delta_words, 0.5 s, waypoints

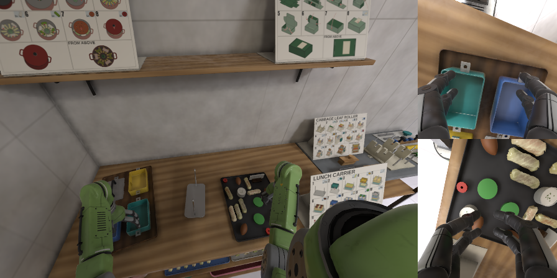R 308 739 376, 0 100 0, -55 0 83, 22, tips 18 -19 147, 18 19 147, -18 19 147, -18 -19 147. L -384 755 268, 7 99 -12, -88 0 -48, 114, tips 18 65 147, 18 -65 146, -18 -65 146, -18 65 146. Base. Camera 1690, 0 64 76, 100 0 0

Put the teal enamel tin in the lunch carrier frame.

R right 0 tipaway 0 open 1t500500500i500501500m500500500r500499500 L right 0 open 1t500500500i500500500m500500500r500500500 B536535404
